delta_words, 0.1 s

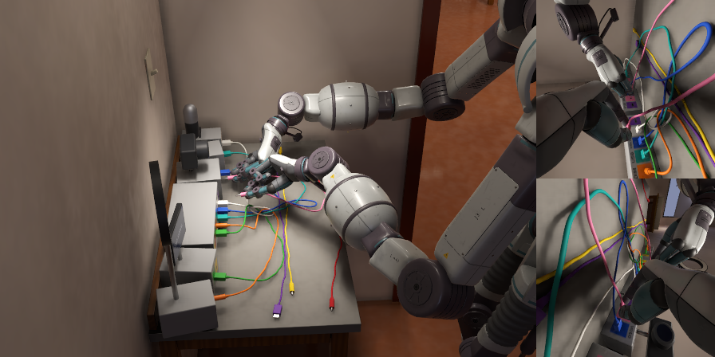R -129 1038 1522, -85 53 -6, 11 6 -99, 0, tips 20 45 154, 24 71 155, 9 55 83. L -83 999 1386, -83 53 -15, 24 11 -96, 0, tips 19 -44 153, 24 -70 155, 9 -55 83. Base. Camera 1084, -2 57 82, 100 4 0

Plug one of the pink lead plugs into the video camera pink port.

R left 1 down 1 tipaway 0t501508497i501494498m500500499 L right 0 tipaway 0t501493498i501506498m500500500 B500500500
